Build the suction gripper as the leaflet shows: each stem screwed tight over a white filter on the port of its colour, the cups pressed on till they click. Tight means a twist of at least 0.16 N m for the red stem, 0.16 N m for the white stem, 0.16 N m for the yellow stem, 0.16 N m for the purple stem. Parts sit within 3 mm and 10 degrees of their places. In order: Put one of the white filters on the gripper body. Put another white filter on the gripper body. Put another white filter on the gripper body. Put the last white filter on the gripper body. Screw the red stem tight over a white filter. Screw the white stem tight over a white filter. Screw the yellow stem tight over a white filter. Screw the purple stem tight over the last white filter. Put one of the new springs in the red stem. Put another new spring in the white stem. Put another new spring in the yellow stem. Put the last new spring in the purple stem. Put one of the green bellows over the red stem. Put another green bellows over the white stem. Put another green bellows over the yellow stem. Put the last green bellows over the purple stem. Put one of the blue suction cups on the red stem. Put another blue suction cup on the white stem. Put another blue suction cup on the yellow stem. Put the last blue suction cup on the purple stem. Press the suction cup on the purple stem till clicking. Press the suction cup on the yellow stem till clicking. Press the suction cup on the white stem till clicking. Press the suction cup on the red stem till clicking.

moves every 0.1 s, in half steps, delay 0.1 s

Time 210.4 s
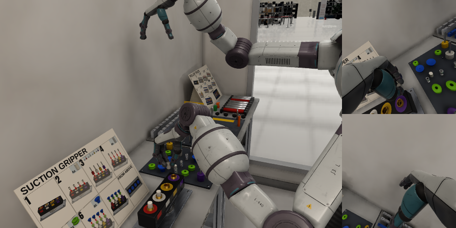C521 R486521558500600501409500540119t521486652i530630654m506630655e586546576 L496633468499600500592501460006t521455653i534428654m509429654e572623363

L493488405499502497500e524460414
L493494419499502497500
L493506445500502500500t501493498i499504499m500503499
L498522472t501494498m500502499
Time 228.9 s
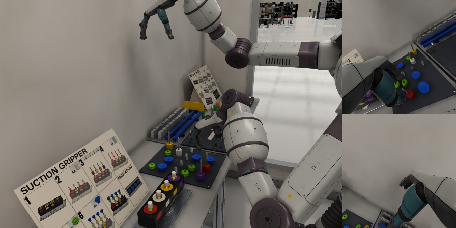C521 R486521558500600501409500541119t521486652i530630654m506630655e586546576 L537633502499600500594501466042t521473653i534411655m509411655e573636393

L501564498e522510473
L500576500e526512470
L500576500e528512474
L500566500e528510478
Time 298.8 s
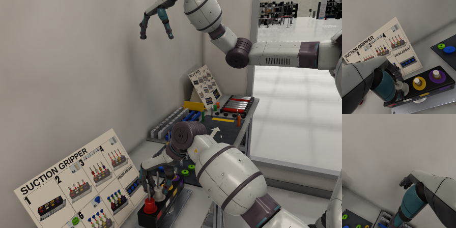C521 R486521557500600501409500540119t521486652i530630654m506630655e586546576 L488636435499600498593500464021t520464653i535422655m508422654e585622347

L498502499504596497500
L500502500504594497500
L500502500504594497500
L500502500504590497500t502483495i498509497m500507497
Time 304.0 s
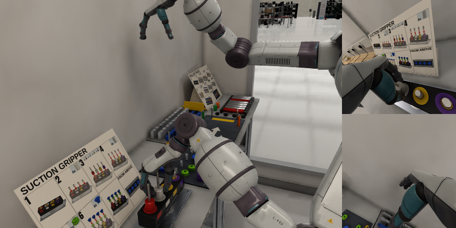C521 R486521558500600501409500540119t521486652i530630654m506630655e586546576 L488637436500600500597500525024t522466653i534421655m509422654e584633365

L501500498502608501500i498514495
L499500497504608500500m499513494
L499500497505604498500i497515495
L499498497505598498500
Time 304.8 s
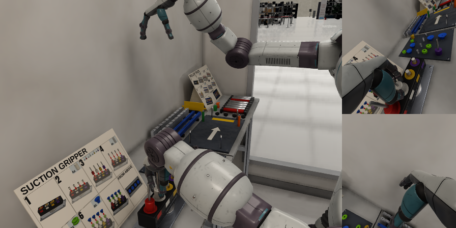C521 R486521558500600501409500541119t521486652i530630654m506630655e586546576 L488637435499600500530500404021t521463653i533421654m508422654e575607341

L498498499503566499500t500501500i499500500m500501500
L500498500501518498500t500501500i499499500m500499500
L500500500499468497500t500501500
L502500501498430499500i500500499m500499500e549538486
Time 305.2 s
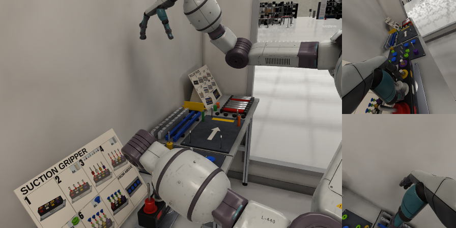C521 R486521558500600501409500540119t521486652i530630654m506630655e586546576 L487637435500600500500500400025t521466653i533420655m508420654e572606343

L503498499500410500500t500502500i500498500m500498500e572582513
L503500499500398500500i500498500m500498500e572584522
L500500500499396502500t500502500i500498500m500499499
L499500502496394503500t500501500e539554530
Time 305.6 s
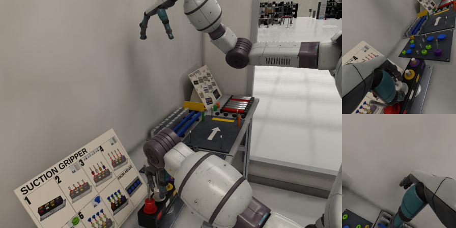C521 R486521557500600501409500540119t521486652i530630654m506630655e586546576 L488637435501600500553500415029t521467653i533418655m508418655e583618346

L499500502496394503500
L499498502498394504500
L498496504496396503500m500499500
L501500503497404501500t500498500i500502500m501501500e481538584
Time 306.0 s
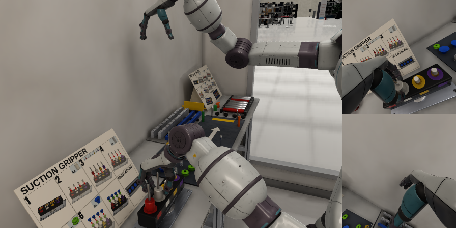C521 R486521557500600501409500540119t521486652i530630654m506630655e586546576 L488637435500600501597500476030t521468653i533417654m508418654e588630355

L500498504497422501500t500496500i500504500m501503500
L499498502496442500500t500496500
L499498502496468500500t500501500i500504500m500504501
Lt501498500i500501500m500499500
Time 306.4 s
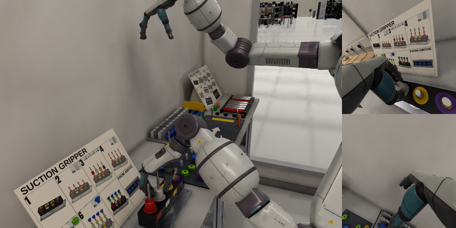C521 R486521558500600501409500541119t521486652i530630654m506630655e586546576 L488637435500600501595500532027t520466653i534420655m509419654e585636371

Lt502487497i499505498m499504498
Lt503475493i499510497m499509496
L500500500500506500500t504470490i498513496m499512495
L498500499500522500500t504472491
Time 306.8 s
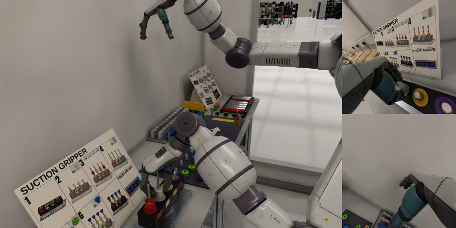C521 R486521557500600501409500541119t521486652i530630654m506630655e586546576 L488637436500600500593500536023t520464653i534421654m509421653e584637372

L499500497500546500500t504472491i498514496m500511496e510478443
L499500497500578500500
L499502497502600501500
L499502497504608500500
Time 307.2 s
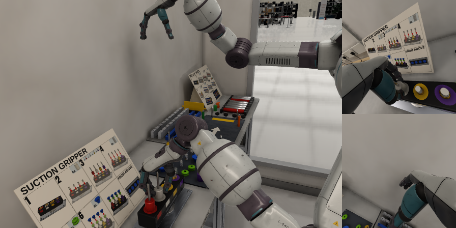C521 R486521558500600501409500540119t521486652i530630654m506630655e586546576 L488637435500600498600500495022t521464653i534421654m509422653e586629356

L499502497505608498500
L498502499505606498500
L500502500504602500500e471446464
L500502500504598500500
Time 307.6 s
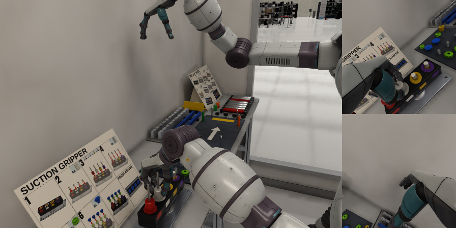C521 R486521557500600501409500541119t521486652i530630654m506630655e586546576 L488637435499600499575499434022t521464653i534421654m509422654e585618344

L500502500504598497500e445454502
L500502500502592496500t501486496i498507498m500506498
L500502500501582498500t501500500i500501500m500501500
Lt500501500i500499500m500499500
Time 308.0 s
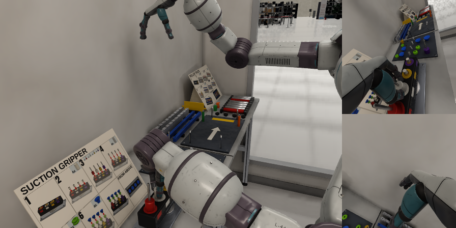C521 R486521558500600501409500541119t521486652i530630654m506630655e586546576 L487637435499600500515500401022t521463653i534421655m509421654e574609344

L503500499501494498500
L503500499501448498500t500500499i500499500m500499500e537516478
L503500499500418500500i500499500m500499500e556528476
L503500499500406500500t501502500i500498500m500498500
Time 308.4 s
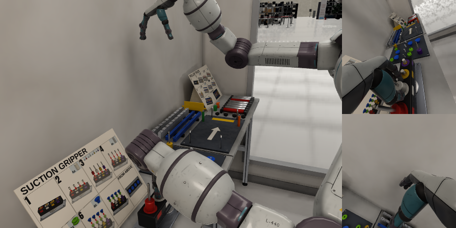C521 R486521558500600501409500540119t521486652i530630654m506630655e586546576 L487637435500600500511500401026t521466653i535419655m509420654e574609344

L500500500499404502500m500498500e551532487
L500500500499404502500m500499499
L499500502499402502500e531554528
L499498502499398502500i500499500
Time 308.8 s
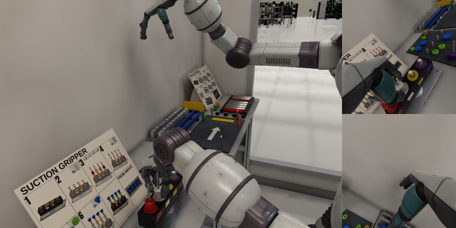C521 R486521558500600501409500541119t521486652i530630654m506630655e586546576 L488637435501600500577499437030t522468653i535417655m509417654e585619344

L501500503499394502500m500500501
L499496502496390503500i499501500m500498501
L499496502495402502500t500497500i499505500m500502501
L500498504495424502500t500496501i499506500m500504501
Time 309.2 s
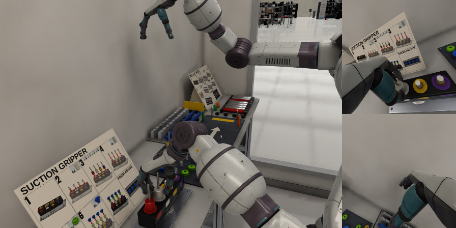C521 R486520557500600501409500541119t521486652i530630654m506630655e586546576 L488637435500600501600499507031t522468653i534417655m509416654e585632361

L500500504495452502500t500496500i500506500
L500500500497478501500t500501500i500501500m500505500
L501500498497504501500t500498499i500502499m500501499
L501500498498526499500t502486497i499507498m500506497
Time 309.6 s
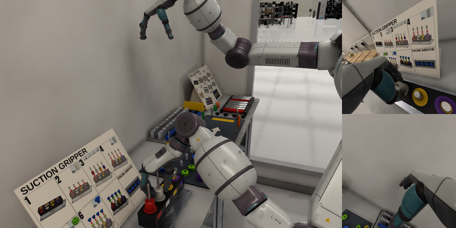C521 R486521558500600501409500541119t521486652i530630654m506630655e586546576 L488637436500600500594500535026t521466654i534421655m509420655e583634369

L501500498500558500500t503475493i498512496m499510495
L499500497502588501500t503469490i497516495m499513495
L499500497502606501500
L499500497503610499500t502471490
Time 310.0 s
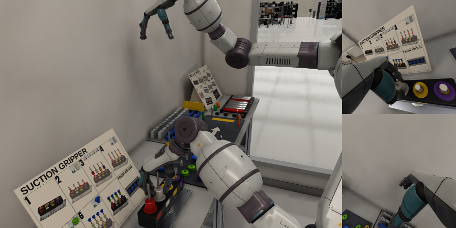C521 R486521558500600501409500540119t521486652i530630654m506630655e586546576 L488637436500600498599500488021t522464653i534422655m509422654e586626352

L499498497504606500500t502472490
L499500497505600498500
L499500497505596498500e472450475
L499498497505594498500e460452491
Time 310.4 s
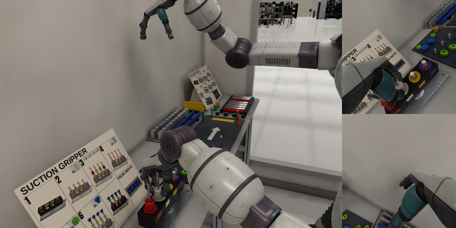C521 R486521557500600501409500541119t521486652i530630654m506630655e586547576 L488637435499600498570499429021t522463653i533421655m508422654e583615341

L499500497504594497500t501475492i498515496m500511496
L498500499503586499500t501489497i499507498m500505498
L500498500503574499500t500501500i500501500m500501500
L500498500501534498500i500499500m500499500
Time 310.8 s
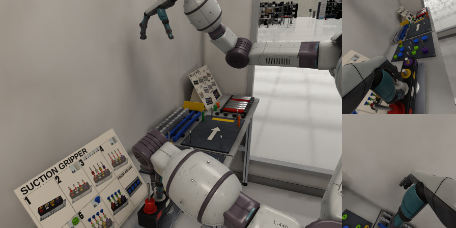C521 R486521558500600501409500541119t521486652i530630654m506630655e586546576 L488637435499600500511500401021t522463653i534421655m509421654e574607343

L500500500499484497500t500501500
L503500499499440497500i500499500m500499500e540524482
L502498501500414500500t500501500i499498500m500498500e566572506
L502500501499400502500t500503499i499497499m500497499e573586520
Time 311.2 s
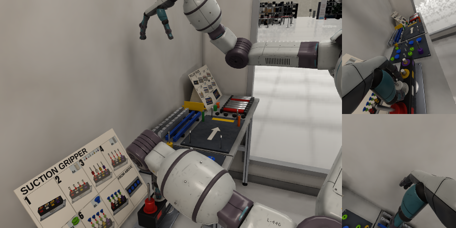C521 R486521558500600501409500540119t521486652i530630654m506630655e586546576 L488637435501600500523500403026t522466653i534419655m509419655e578613344

L500500500499396502500t501503500i499497499
L497498501499394502500t500502500i500498500e545554527
L499498502497394501500
L501500503496394503500t500499500e516564572
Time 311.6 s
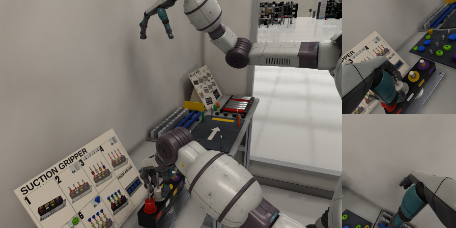C521 R486520558500600501409500541119t521486652i530630654m506630655e586546576 L488637435501600501577500437032t522468653i533416655m509416654e586623348

L499498502496396503500
L501500503496400503500t499499500i500503499e485542584
L499496502495418502500t499496501i500507500m500503501e474522567
L499496502495438502500
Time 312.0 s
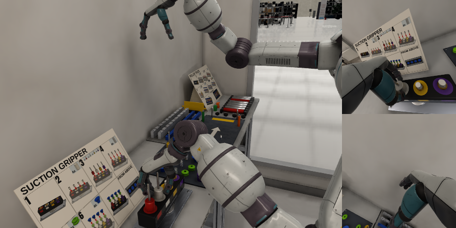C521 R486521558500600501409500541119t521486652i530630654m506630655e586546576 L488637435500600501600499506031t522468653i533416655m509416654e588635364

L499500502497462501500t500496500i500505500m500504500
Lt501500499i500499499m500505500
L500500500498512499500m500505500
L500500500498536499500t501497499i500502499m501500500
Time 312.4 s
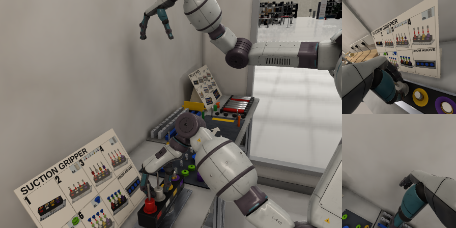C521 R486521558500600501409500541119t521486652i530630654m506630655e586546576 L488637435499600501593500536026t520467654i534420655m509420654e585637372

L501502498500568500500t501488498i499508499m500503498e514468422
L501502498500596500500t501480496i499511498m500506497
L500500496503610499500t501479494i499510497m499509496
L500500496504612500500t501478493i498512496m500510496
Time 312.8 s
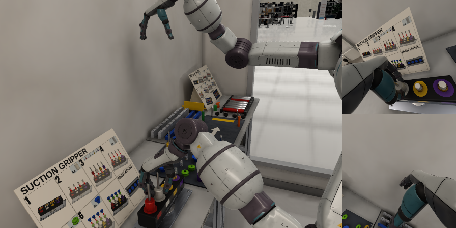C521 R486521558500600501409500541119t521486652i530630654m506630655e586546576 L488637436500600498598500481022t522464653i534422655m509421654e586627353

L499500497507606499500t501476492i498513496m500511495
L499500497505602498500t501474491i498515495m500513494e476442457
L499500497505600498500t502473491i498516495
L498500499504598497500t502473491e448450497
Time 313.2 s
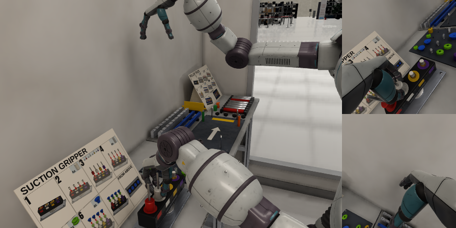C521 R486521557500600501409500541119t521486652i530630654m506630655e586546576 L488637435499600499564499423021t521463653i534422655m509421654e583617343

L498500499504592497500t501483495i498509497m499508497
L500498500503582499500t500497500i499501500m500501500
L500498500503554499500t500501500i500499500m500499500
L500500500501504498500i500499500
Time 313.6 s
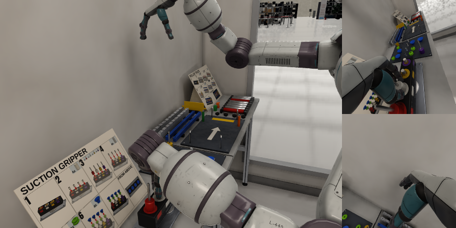C521 R486521558500600501409500541119t521486652i530630654m506630655e586546576 L488637435499600500504500400022t521464653i535422655m509421654e573609345

L501500498499456497500i500499500m500499500
L503500499498424499500t500500499i500499500m500499500e552528476
L501498498500408500500t501502500i500497500m500497500
L500500500500402500500m500498499e555538487
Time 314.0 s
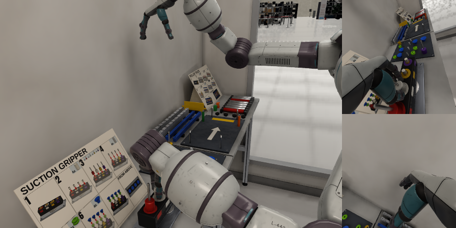C521 R486521558500600501409500540119t521486652i530630654m506630655e586546576 L488637435500600500524500403026t521465653i535419655m509418655e576611344

L499498502499400502500
L501502503498398504500e535554528
L499500502498396504500i500499500
L499498502497392501500i499499500m500500501
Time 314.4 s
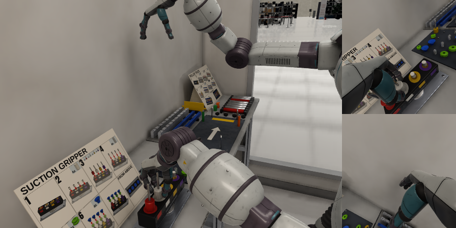C521 R486521557500600501409500541119t521486652i530630654m506630655e586546576 L488637435501600500587500451030t522467653i535417655m509416654e587623347

L499496502496388503500t500499500i499502500m500499501
L500498504496400503500t500496500i499506500m500502501
L500500504495422502500t500495500m500505500
L499498502496452500500t499500500i500506500m500506500
